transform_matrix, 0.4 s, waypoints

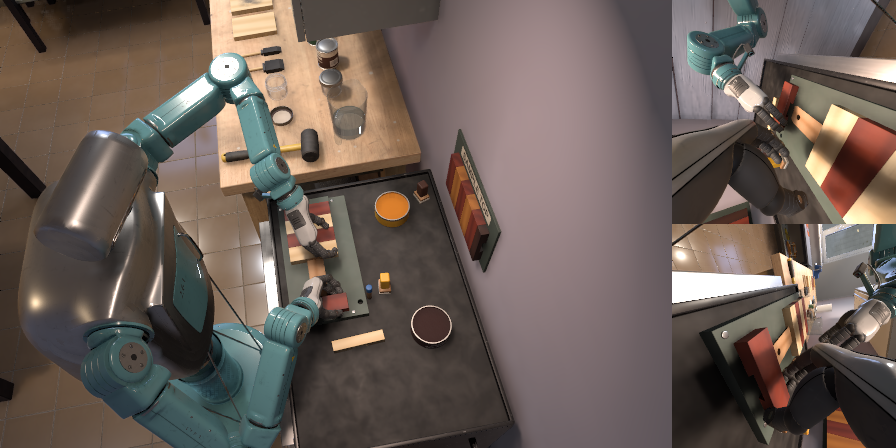R 463 -95 1002, 60 0 -80, 0 100 0, 34, tips 16 22 124, 21 71 125, 4 72 125. L 467 52 1049, 56 10 -82, -1 99 11, 52, tips 15 -13 124, 21 -80 125, 4 -81 125. Base. Camera 465 -576 2126, 2 52 -85, 98 -16 -7
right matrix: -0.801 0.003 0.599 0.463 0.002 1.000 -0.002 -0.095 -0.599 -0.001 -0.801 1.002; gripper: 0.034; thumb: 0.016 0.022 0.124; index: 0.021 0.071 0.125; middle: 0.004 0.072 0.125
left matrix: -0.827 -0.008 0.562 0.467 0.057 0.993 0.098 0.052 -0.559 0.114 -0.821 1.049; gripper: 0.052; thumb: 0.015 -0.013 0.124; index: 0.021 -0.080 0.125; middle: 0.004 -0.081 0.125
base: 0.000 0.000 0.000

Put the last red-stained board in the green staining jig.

right gripper: 0.020; thumb: 0.016 0.045 0.118; index: 0.021 0.057 0.122; middle: 0.005 0.064 0.122
left matrix: -0.768 -0.006 0.641 0.597 -0.004 1.000 0.005 0.043 -0.641 0.001 -0.768 1.097; gripper: 0.053; index: 0.021 -0.081 0.125
